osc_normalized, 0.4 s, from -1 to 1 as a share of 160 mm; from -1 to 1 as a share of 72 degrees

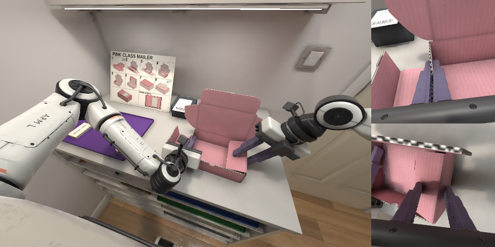R 438 -97 65, 3 43 -90, -6 -90 -43, 44. L 496 100 27, 90 -5 -43, -6 -100 0, 3. Base. Head 17 43. Camera 148 25 452, 70 22 -68, 30 -95 0

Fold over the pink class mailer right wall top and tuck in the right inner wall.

[0.000, 0.034, -0.068, -0.207, 0.021, 0.002, 0.32, 0.000, 0.000, 0.000, 0.000, 0.000, 0.000, 0.99, 0.000, 0.000, 0.000, 0.000, 0.000]
